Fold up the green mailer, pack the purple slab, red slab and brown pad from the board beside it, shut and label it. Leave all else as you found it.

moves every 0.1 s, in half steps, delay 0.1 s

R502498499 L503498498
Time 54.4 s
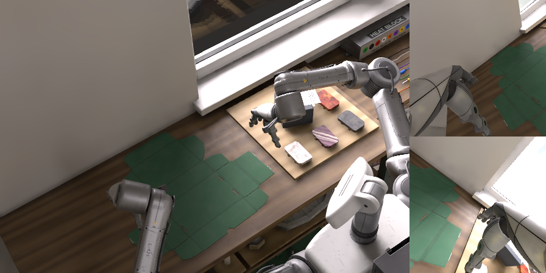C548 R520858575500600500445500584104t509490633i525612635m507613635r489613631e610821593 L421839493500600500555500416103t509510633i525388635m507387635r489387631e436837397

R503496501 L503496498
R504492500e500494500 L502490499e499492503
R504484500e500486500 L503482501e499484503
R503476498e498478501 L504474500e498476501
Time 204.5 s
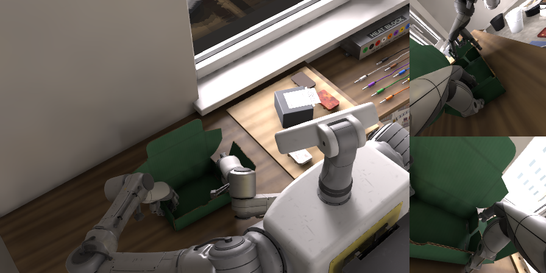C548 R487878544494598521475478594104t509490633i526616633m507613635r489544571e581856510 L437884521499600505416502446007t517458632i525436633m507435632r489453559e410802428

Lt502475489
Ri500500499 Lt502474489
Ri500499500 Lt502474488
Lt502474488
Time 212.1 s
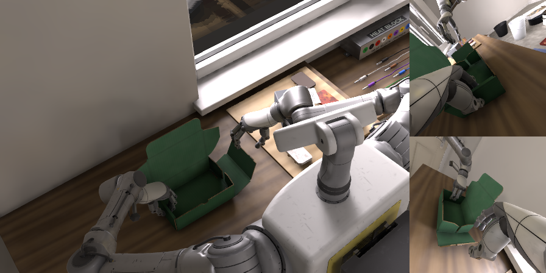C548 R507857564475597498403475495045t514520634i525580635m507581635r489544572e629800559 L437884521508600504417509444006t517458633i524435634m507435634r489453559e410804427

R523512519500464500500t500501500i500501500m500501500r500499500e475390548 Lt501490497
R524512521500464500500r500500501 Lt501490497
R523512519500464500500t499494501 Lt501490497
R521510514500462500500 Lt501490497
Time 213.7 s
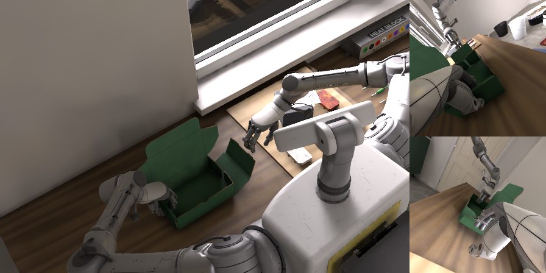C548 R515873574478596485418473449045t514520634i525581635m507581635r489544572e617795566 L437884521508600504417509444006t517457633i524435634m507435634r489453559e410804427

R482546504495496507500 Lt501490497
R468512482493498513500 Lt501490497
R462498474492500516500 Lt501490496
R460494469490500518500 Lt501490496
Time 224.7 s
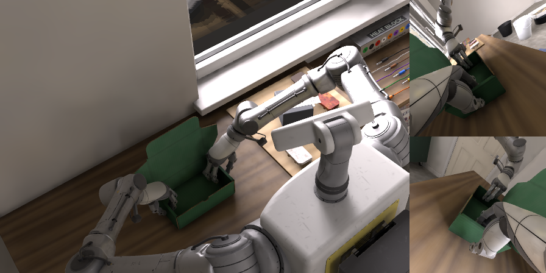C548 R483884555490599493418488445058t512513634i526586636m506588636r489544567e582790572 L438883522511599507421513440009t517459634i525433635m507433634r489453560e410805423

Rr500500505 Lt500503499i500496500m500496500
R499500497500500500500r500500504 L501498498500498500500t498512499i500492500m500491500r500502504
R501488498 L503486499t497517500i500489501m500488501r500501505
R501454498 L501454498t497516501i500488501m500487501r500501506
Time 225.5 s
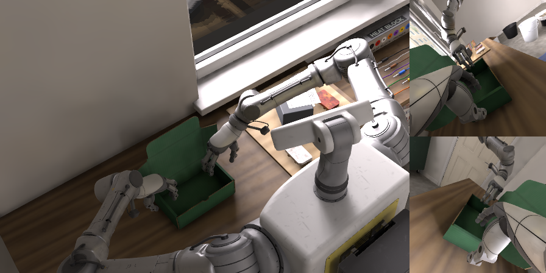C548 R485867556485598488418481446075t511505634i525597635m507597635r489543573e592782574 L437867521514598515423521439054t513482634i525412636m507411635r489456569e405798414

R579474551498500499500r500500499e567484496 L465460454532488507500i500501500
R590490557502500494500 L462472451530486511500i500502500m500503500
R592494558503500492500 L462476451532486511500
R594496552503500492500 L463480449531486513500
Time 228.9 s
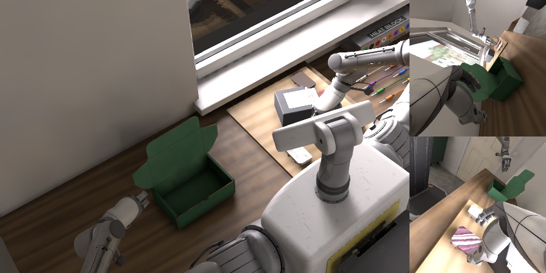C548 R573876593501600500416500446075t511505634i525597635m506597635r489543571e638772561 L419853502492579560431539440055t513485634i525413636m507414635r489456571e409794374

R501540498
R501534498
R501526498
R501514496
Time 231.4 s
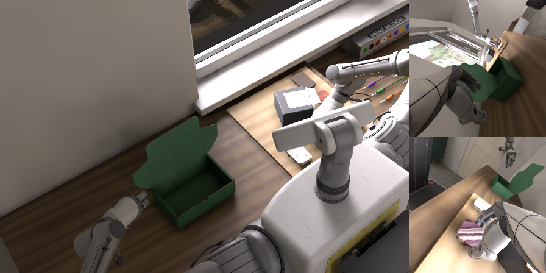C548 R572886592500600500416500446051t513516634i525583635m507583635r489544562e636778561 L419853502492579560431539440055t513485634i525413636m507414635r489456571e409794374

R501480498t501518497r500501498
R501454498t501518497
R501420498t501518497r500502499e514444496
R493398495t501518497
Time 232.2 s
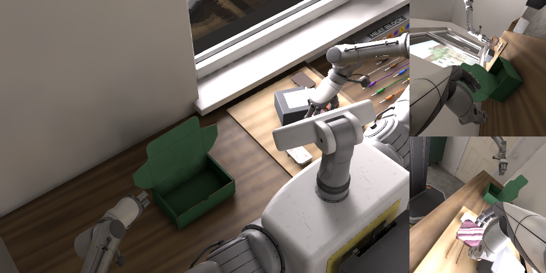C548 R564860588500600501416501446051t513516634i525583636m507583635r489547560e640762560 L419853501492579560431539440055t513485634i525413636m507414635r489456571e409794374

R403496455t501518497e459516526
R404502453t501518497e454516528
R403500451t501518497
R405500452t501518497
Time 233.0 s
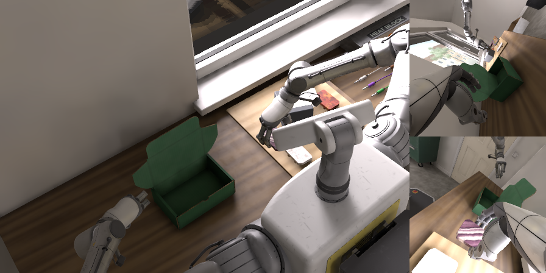C548 R524861570501600500416501446051t513516634i525583636m507583635r489547560e618770570 L419853501492579560431539439055t513485634i525413636m507414635r489456571e409794374

R407502452t501518497
R405500452t501518497e419524518
R407502452t501518497
R406500454t501518497
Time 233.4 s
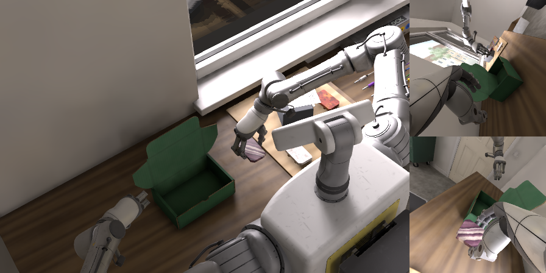C548 R503862560501600500416501446051t513516634i525583636m507583635r489547560e602775574 L419853501492579560431539440055t513485634i525413636m507414635r489456571e409794374

R406502454t501518497
R406502454t501518497
R406502454t501518497e408526497
R406502454t501518497e407522493
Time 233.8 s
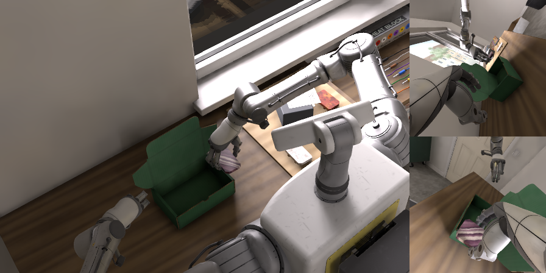C548 R483863551501600500416501446051t513516634i525583636m507583635r489547560e584781574 L419853501492579560431539440055t513485634i525413636m507414635r489456571e409794374

R408502455t501518497i500490498e409524487
R413514459t501518497e409530481
R424538463499502502500t501518497e420544474
R448566473t501519497i499491499e438554472
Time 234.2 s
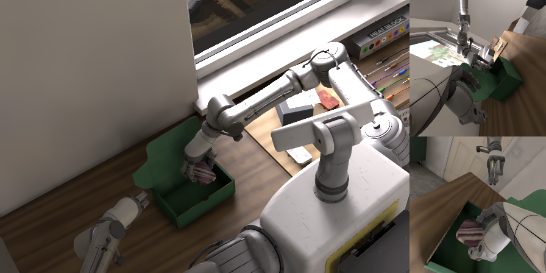C548 R464867542501600500416501446051t513516634i526583635m507583635r489547560e565787571 L419853501492579560431539440055t513485634i525413636m507414635r489456571e409794374

R477588488t501519497e461560472
R497588497t501519497e479556476
R506568502t501518497
R508546503t501518497
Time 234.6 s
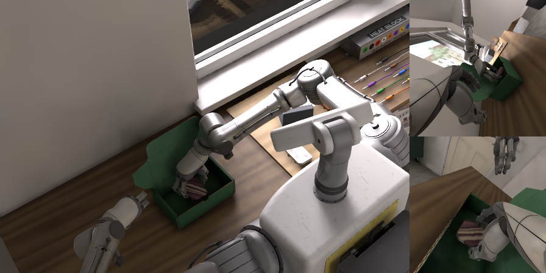C548 R460884540501600500416500446051t513516634i526583635m507583635r489547560e560798566 L419853501492579560431539440055t513485634i525413636m507414635r489456571e409794374

R506530502502500501500t501518497
R503518499t501518497
R503508499t501518497
Rt501518497
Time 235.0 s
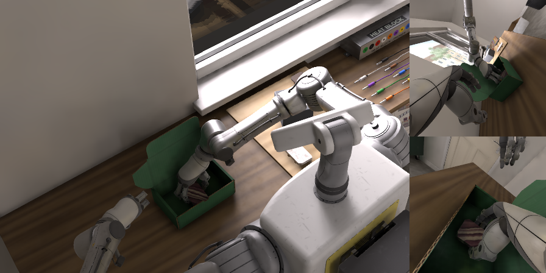C548 R460889540500600500416500446051t513516634i526583635m507583635r489547560e559800564 L419853501492579560431539440055t513485634i525413636m507414635r489456571e409794374

R504500499t501518498
Rt501518498
Rt501518497
Rt501519497
Rt501509499i499495499m500496499
Rt500499500i500499500m500499500
Ri500501500m500501500
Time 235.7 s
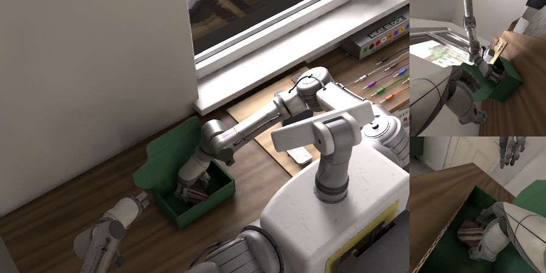C548 R460889540500600500416500446053t513514634i526583635m507583635r489547560e559801564 L419853501492579560431539440055t513485634i525413636m507414635r489456571e409794374

hold
Rt500501500i500502500m500502500
Rt500499500i500502500m500502500
Rt499496500i500506500m500506500
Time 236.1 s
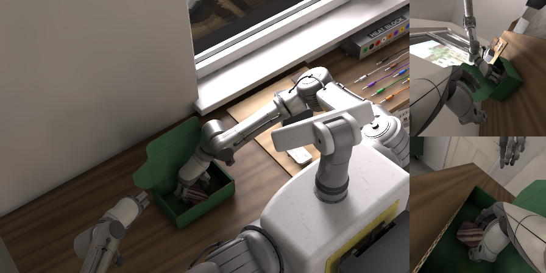C548 R461889540500600500416500446056t512513634i526585635m507585635r489547560e559801564 L419853501492579560431539440055t513485634i525413636m507414635r489456571e409794374

Rt499493500i500511500m500511500r500498505
Rt499491500i499515500m500516500
Rt499491500i499518499m500518500r500499506
Rt498491500i499515499m500519499r500499506
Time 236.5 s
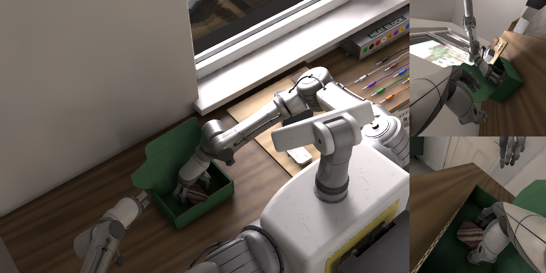C548 R461889540500600500416500446080t511504634i525601635m507599635r489545565e559801564 L419853501492579560431539440055t513485634i525413636m507414635r489456571e409794374

Rt498490500i500508500m499519499r500499505
Rt498490499i500502501m499517498r500499504
Rt499493499i500503500m499513498
Rm500498501
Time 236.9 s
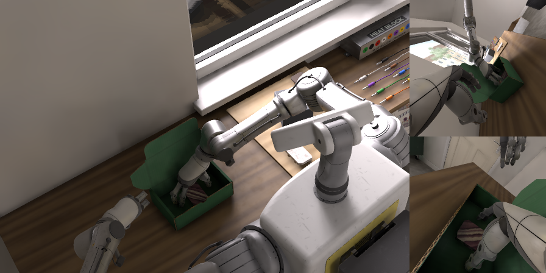C548 R461889540500600500416501446104t509492633i525610635m506622633r489544571e559801564 L419853501492579560431539440055t513485634i525413636m507414635r489456571e409794374

Rm501491502
Rm501490502
hold
R502474501m500496501
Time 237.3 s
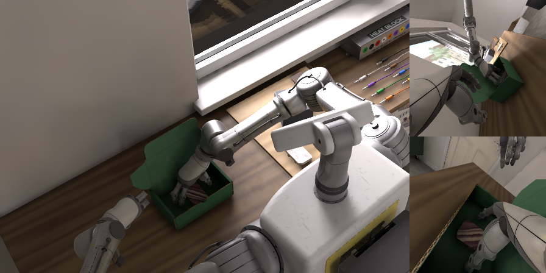C548 R460889540500600500416500446104t509490633i525612635m507614635r489544571e559801564 L419853501492579560431539440055t513485634i525413636m507414635r489456571e409794374

R502432501
R506400502500502500500m500499500
R514394507500504500500m500501500
R533410522500510500500e539444527
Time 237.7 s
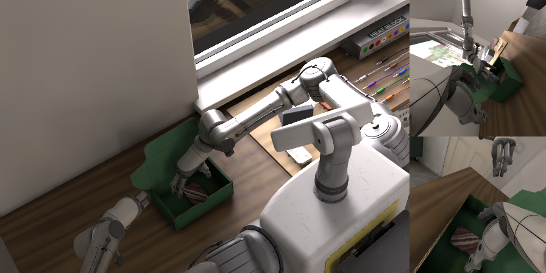C548 R461872541500600501415500447104t509490633i525612635m507611635r489544571e563791569 L419853501492579560431539440055t513485634i525413636m507414635r489456571e409794374

R559442542500520500500e565458525
R577468559498528499500
R585488566498530499500
R587494567500530500500
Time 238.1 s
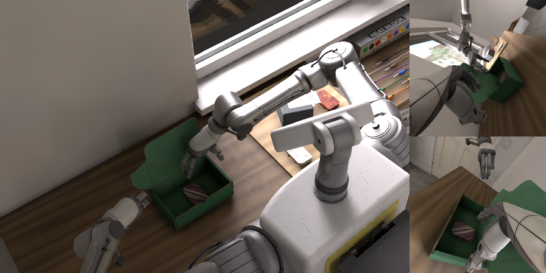C548 R475863552500600500407500463104t509490633i525612635m507612636r489544571e581785573 L419853501492579560431539440055t513485634i525413636m507414635r489456571e409794374

R587496565500532500500
R587496565500532500500
R587498567500532500500
R585498566500530500500
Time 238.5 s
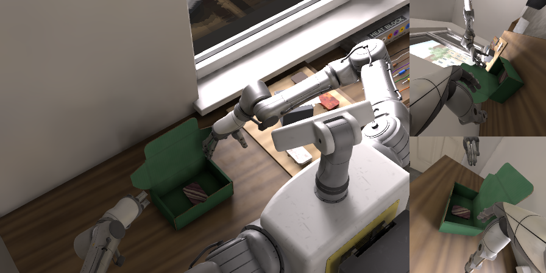C548 R493863566500600500401500486104t509490633i525612635m507612636r489544571e602784572 L419853501492579560431539440055t513485634i525413636m507414635r489456571e409794374

R586496564500530500500
R586496564500532500500
R587496565501532498500
R585496566501530498500e561474483
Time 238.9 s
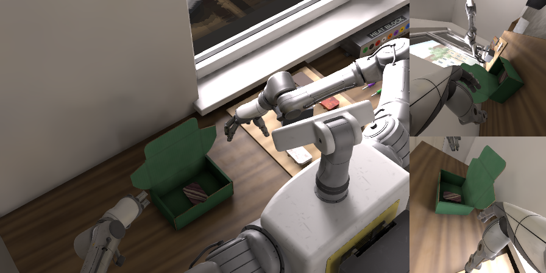C548 R511862580500600500400500509104t509490633i525612635m507612636r489544571e619782569 L419853501492579560431539440055t513485634i525413636m507414635r489456571e409794374

R583496565500530500500
R585496566500532500500
R586494564500532500500
R586494564500532500500
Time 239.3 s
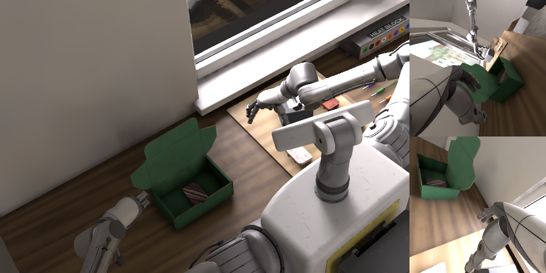C548 R529861594500600500405500531104t509490633i525612635m507612636r489544571e631776564 L419853501492579560431539440055t513485634i525413636m507414635r489456571e409794374

R583496565500530500500
R583496565501530498500
R586496564501532498500
R586494564502532501500
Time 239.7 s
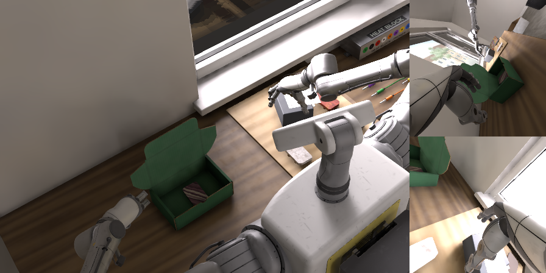C548 R546861609501600499414501552104t509490633i525612635m507612636r489544571e639772560 L419853501492579560431539440055t513485634i525413636m507414635r489456571e409794374

R586494564502532501500
R585496566501530498500
R583496565501530498500
R581496565500532500500e508488494
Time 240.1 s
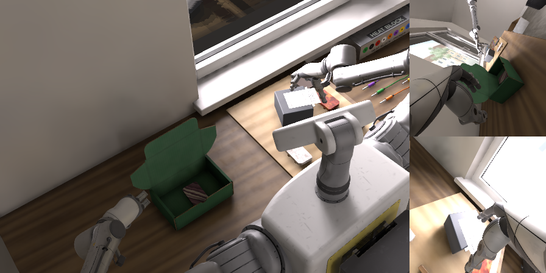C548 R564860623500600499428501570104t509490633i525612635m507612636r489544571e644769557 L419853501492579560431539440055t513485634i525413636m507414635r489456571e409794374

R584498563502532501500
R574518556503526499500
R552552538501518498500
R528560518501512498500
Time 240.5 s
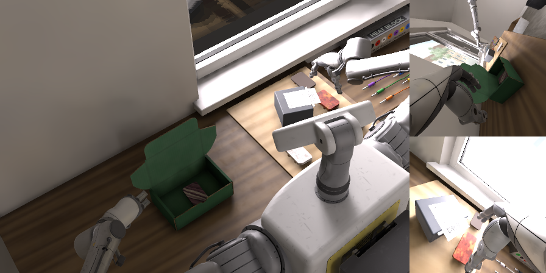C548 R579865634500600499443501582104t509490633i525612635m507612636r489544571e645771556 L419853501492579560431539440055t513485634i525413636m507414635r489456571e409794374

R511534506
hold
R498498495
R498498495
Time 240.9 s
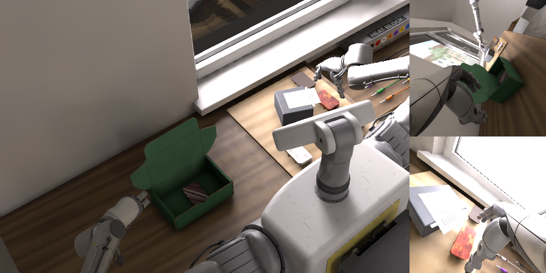C548 R580869635501600500445501583104t509490633i525612635m507612636r489544571e645775556 L419853502492579560431539440055t513485634i525413636m507414635r489456571e409794374

hold
R498500499
R498514499500498500500
R496530501
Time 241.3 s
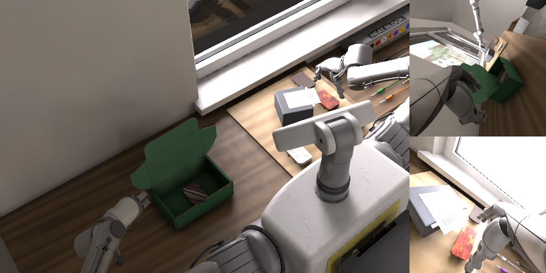C548 R580871636501600500444501583104t509490633i525612635m507612636r489544571e644776556 L419853501492579560431539440055t513485634i525413636m507414635r489456571e409794374

R496540501500498500500 L501498498
R496540501
R500540500502498501500
R501540498
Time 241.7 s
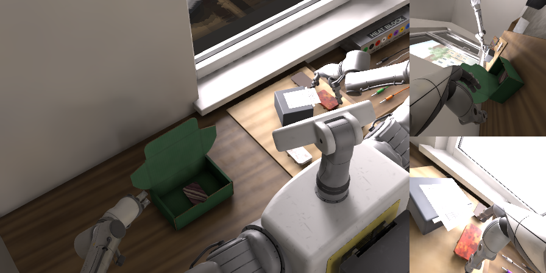C548 R579880636501600500443501582104t509490633i525612635m507612636r489544571e641783557 L419853502492579560431539440055t513485634i525413636m507414635r489456571e409794374

R501534498
R499526497
R499512497
hold
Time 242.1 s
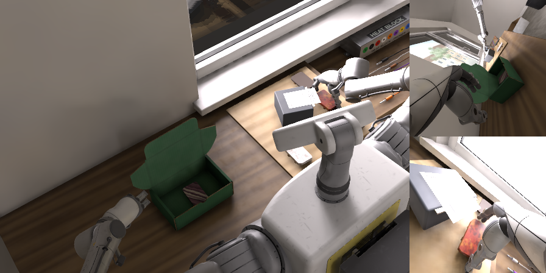C548 R579886636500600500443500582104t509490633i525612635m507612636r489544571e640788557 L419853502492579560431539440055t513485634i525413636m507414635r489456571e409794374

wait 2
R501498498
Rt501505501i500494501m500497500
Rt501509501i500491501m500493500
Rt502511501i500489501m500491500
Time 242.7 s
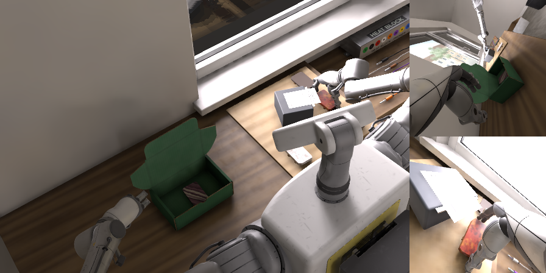C548 R579886636500600500443500582096t510495634i525606636m507609636r489544571e640788557 L419853502492579560431539440055t513485634i525413636m507414635r489456571e409794374

Rt502510500i500490500m500490500
Rt500497500i500495500m500490500
Rt500502500i500500501m500500499
Rt500512502i500499501m499500500r500500497
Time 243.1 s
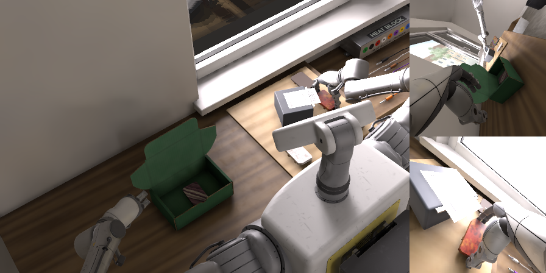C548 R579886636500600500443500582088t510496634i525600636m507600635r489544571e640788557 L419853502492579560431539440055t513485634i525413636m507414635r489456571e409794374

Rt501522501i500495500m500498500
Rt500518501i500492500m500494500r500500497
Rt500515501i499490501m500492500r500500497
Rt500514500i499489501m500491500r500500497
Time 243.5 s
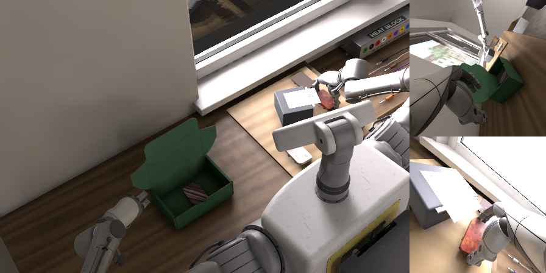C548 R579886636500600500443500582085t511502635i526603636m507603635r489544568e640788557 L419853502492579560431539440055t513485634i525413636m507414635r489456571e409794374

Rt500515500r500500497
Rt500516500i499490501r500501497
Rt500516501i499491501m500493500r500501497
Rt500516501r500501497
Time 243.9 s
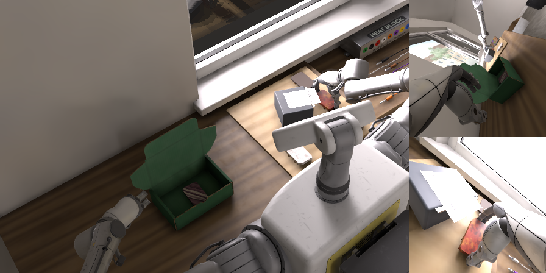C548 R579886636500600500443500582085t510501634i526601636m507602635r489545563e640788557 L419853502492579560431539440055t513485634i525413636m507414635r489456571e409794374

R501494496t500516501r500501497
Rt500516501
Rt500516501r500501499
Rt500516501r500501499
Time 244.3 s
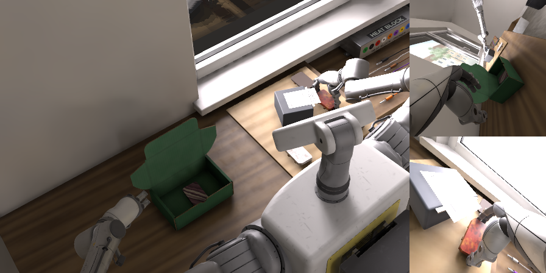C548 R579885636500600500443500582085t510501634i526601636m507602635r489546560e640788557 L419853502492579560431539440055t513485634i525413636m507414635r489456571e409794374

Rt500516501
R499494497t500516501
R499484497t500516501
R503470499t500516501
R519440500t500516501
R530412500t500516501
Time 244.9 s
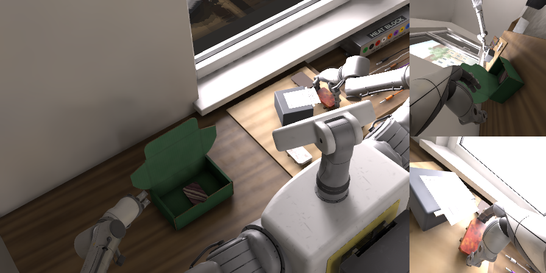C548 R580880636500600500443500582085t510501634i526601636m507602635r489546560e642783556 L419853502492579560431539439055t513485634i525413636m507414635r489456571e409794374

R519396488t500516501
R497400471t500516501e522418491
R467416455498494499500t500516501
R444440442498486499500t500516501
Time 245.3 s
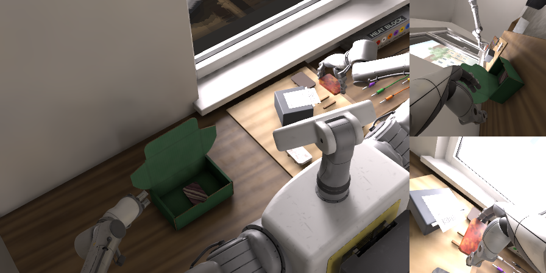C548 R580860632500600500442500581085t510501634i526601636m507602635r489546560e647766554 L419853501492579560431539440055t513485634i525413636m507414635r489456571e409794374

R424470433498478499500t500516501
R418490431500472500500t500516501
R414500431499470502500t500516501
R414502431499468502500t500516500
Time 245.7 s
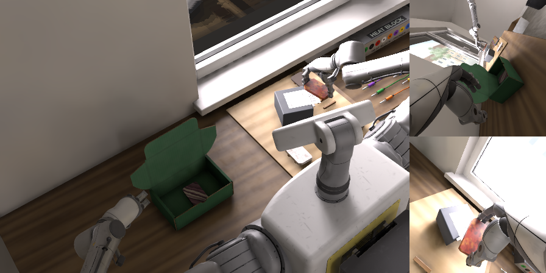C548 R564857618501600500428500569085t510501634i526601636m507602635r489546560e647766555 L419853502492579560431539440055t513485634i525413636m507414635r489456571e409794374

R414502431500468500500t500516500
R416502432500468500500t499516501
R413502433497468501500t499516501
R415502434497470501500t499516501
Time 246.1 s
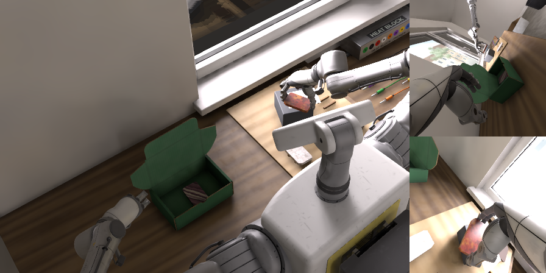C548 R546858605501600500414501551085t510501634i526601636m507602635r489546560e641771559 L419853501492579560431539440055t513485634i525413636m507414635r489456571e409794374

R415502434500470500500t499516501e455522526
R416502432500468500500t499516501
R414502431500468500500t499516501
R415502434499470502500t499516500
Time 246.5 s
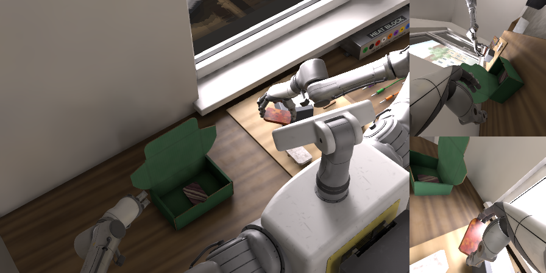C548 R528859591501600500405501530085t510501634i526601636m507602635r489546560e631776564 L419853501492579560431539440055t513485634i525413636m507414635r489456571e409794374

R416502432499470502500t499516500
R418502433500470500500t499516500
R415502434500468500500t499516501
R415502434499468502500t499516501e419512525
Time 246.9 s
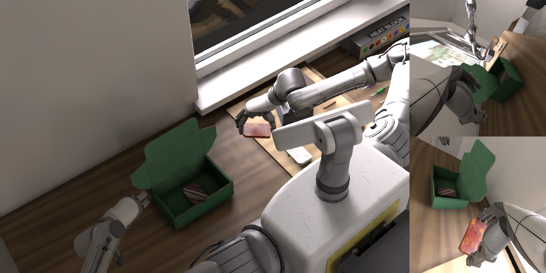C548 R510860577501600500400501508085t510501634i526601636m507602635r489546560e618781569 L419853501492579560431539439055t513485634i525413636m507414635r489456571e409794374

R415502434499470502500t499516501e416512521
R417502435500470500500t499516501
R418502433500470500500t499516501
R417500435500468500500t499516501
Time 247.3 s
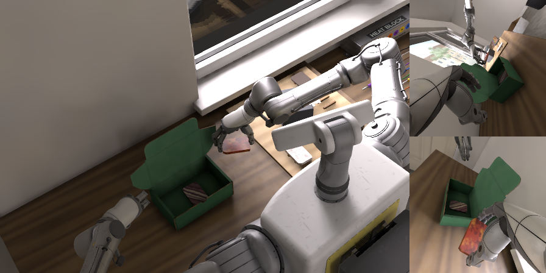C548 R491861564501600500401501485085t510501634i526601636m507602635r489546560e600784573 L419853501492579560431539439055t513485634i525413636m507414635r489456571e409794374

R415502434499468502500t499516501
R415500434499470502500t499516501
R418502433500470500500t499516500
R419504435500470500500t499516500
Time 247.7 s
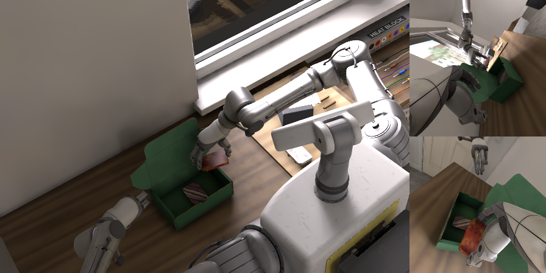C548 R473862550501600500407501463085t510501634i526601636m507602635r489546560e579786573 L419853501492579560431539439055t513485634i525413636m507414635r489456571e409794374

R424520439499472502500t499516500
R434540447499476502500t499516501e407522476
R459568466501484503500t499516501e431536474
R486586486t499516501
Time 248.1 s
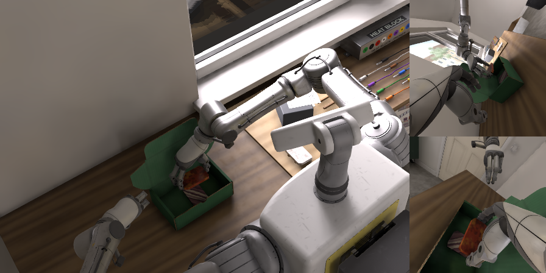C548 R459871539501600500415501447085t510501634i526601636m507602635r489546560e560790569 L419853501492579560431539440055t513485634i525413636m507414635r489456571e409794374

R503578497t499516501
R506556500t499516501i500491501
R504534501500500500500t499516501
R502522501t499516501
